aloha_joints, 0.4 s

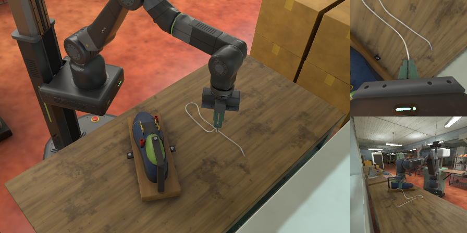R joints 18 47 47 -5 80 -114, 661 -281 127, 5 -10 -99, 99 12 4, 3. Torso joints 378. Camera 699 -1028 946, -16 66 -74, 96 27 3
[0.312, 0.829, 0.829, -0.080, 1.400, -1.988, 0.03, 0.378]

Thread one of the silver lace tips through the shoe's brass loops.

[0.338, 0.614, 1.119, -0.149, 1.261, -1.422, 0.00, 0.378]
